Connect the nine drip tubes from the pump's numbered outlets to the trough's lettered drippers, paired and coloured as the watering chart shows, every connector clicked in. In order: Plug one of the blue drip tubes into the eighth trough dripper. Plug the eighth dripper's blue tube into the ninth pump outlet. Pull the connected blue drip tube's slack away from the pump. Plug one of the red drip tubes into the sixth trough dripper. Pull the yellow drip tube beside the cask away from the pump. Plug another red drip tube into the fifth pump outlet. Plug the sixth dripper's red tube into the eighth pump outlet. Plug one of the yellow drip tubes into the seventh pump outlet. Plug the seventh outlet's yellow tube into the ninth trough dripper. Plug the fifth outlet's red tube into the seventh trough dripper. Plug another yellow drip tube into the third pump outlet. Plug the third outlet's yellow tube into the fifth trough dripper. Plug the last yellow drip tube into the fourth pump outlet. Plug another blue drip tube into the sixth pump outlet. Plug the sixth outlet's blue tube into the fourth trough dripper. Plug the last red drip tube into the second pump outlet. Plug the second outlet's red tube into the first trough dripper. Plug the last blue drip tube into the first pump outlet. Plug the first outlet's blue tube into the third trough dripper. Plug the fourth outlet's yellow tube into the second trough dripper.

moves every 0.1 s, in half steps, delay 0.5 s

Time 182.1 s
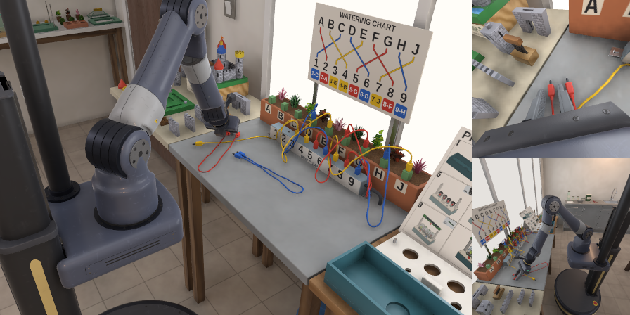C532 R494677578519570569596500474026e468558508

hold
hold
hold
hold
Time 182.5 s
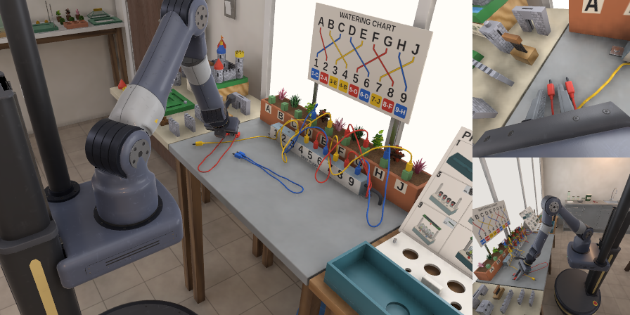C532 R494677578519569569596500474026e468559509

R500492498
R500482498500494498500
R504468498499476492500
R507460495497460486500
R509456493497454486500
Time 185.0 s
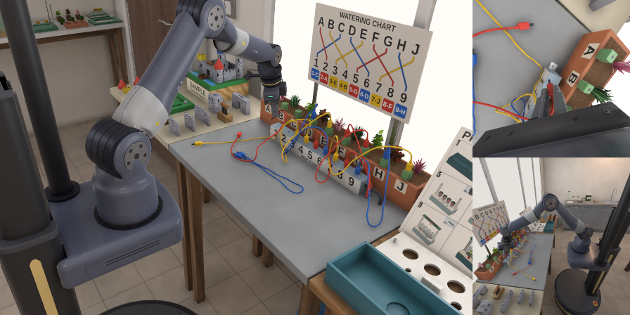C532 R537654569523595520512477597012e478557500

R505504488493486473500
R503504490
hold
hold
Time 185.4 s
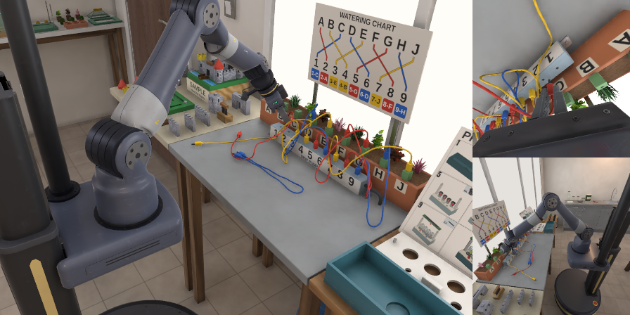C532 R545656563555582514485493599012e475555501

hold
hold
hold
R500498496
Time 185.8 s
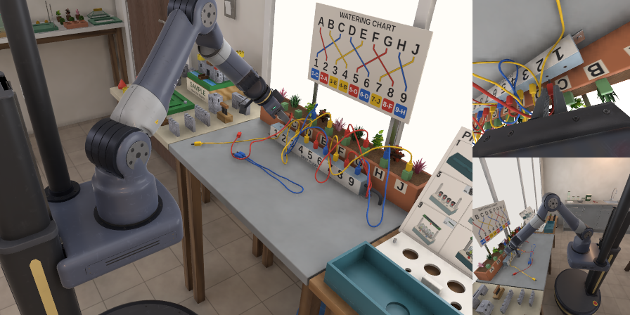C532 R546658562566573516477500597012e473556502

hold
hold
hold
R500502496
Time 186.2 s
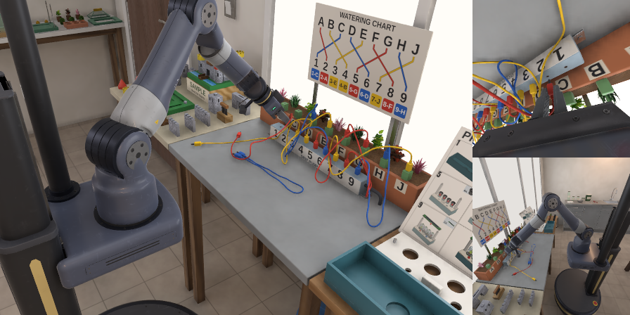C532 R546658562566573516477500597012e474556502

R500508496
R500512496
R498512498
R498512498
R500516496
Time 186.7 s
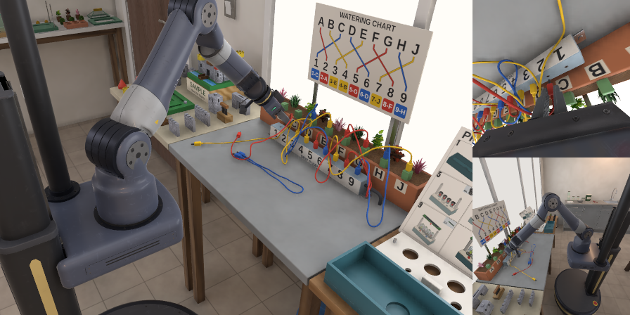C532 R546658561566573516477500597012e474556502

R500524496500498500500
R500528496
hold
R500518496
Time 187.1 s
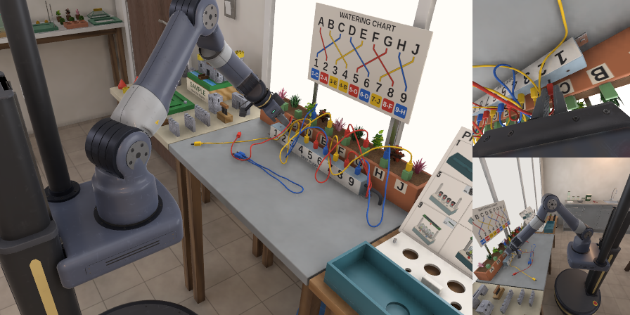C532 R546660561566573516477500597012e474557503

hold
hold
R500510496
R500502496500502504514
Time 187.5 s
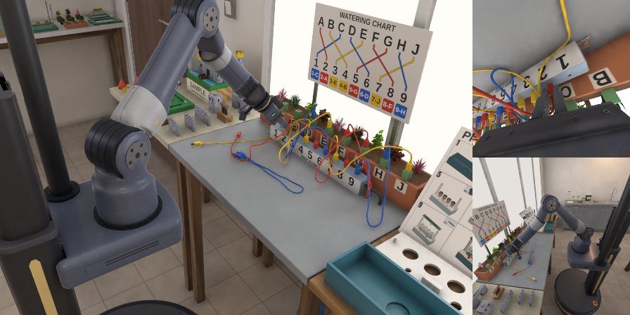C532 R546663561567572517476500597012e475558504

R498500496
R500496498500500500500
hold
hold
hold
